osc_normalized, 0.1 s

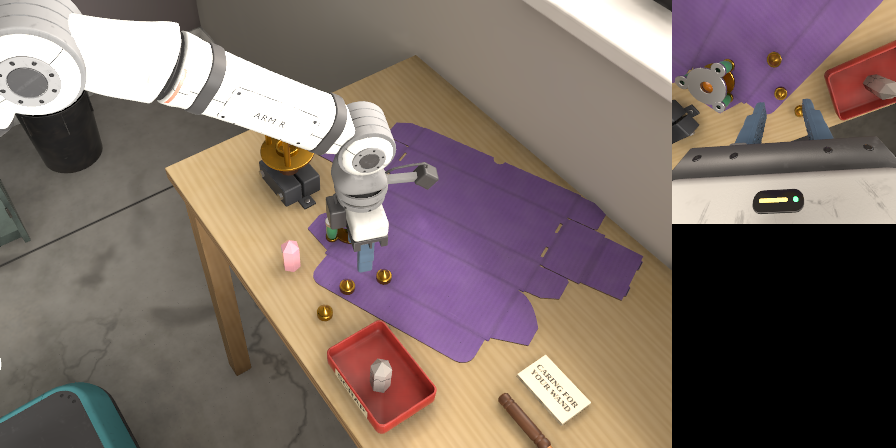R 663 -256 113, 1 -1 -100, -38 -93 0, 44. Camera 292 -730 926, 36 51 -78, 82 -58 -1

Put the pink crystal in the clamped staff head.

[0.005, 0.015, -0.041, 0.000, 0.000, 0.000, 0.20]
